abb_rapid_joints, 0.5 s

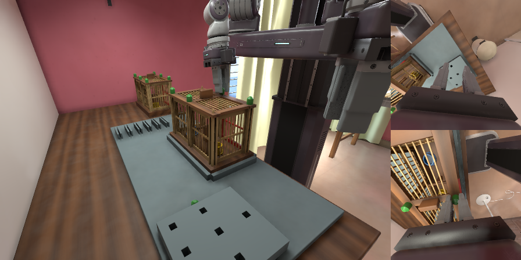R joints -27 -3 66 104 46 12 -108, 276 -37 1004, 0 17 -98, -100 0 0, 17. L joints 26 19 32 105 0 24 -72, 366 340 1045, 1 0 -100, 71 71 0, 34. Torso joints 856. Base. Camera 650 434 1137, -45 -79 -43, -86 51 -3
T_ROB_R: MoveAbsJ [-27.5,-3.2,65.6,104.4,46.1,12.4,-107.9], vmax, fine, tool0;
T_ROB_R: g_MoveTo 16.9;
T_ROB_L: MoveAbsJ [26.3,18.9,32.3,104.7,0.3,23.8,-71.5], vmax, fine, tool0;
T_ROB_L: g_MoveTo 34.5;
Set_torso [856.0];
Set_base [0.0,0.0,0.0];

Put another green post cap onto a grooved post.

T_ROB_R: MoveAbsJ [-27.5,-3.1,66.2,103.9,46.4,12.3,-108.2], vmax, fine, tool0;
T_ROB_R: g_MoveTo 31.9;
Set_base [0.0,0.1,0.0];
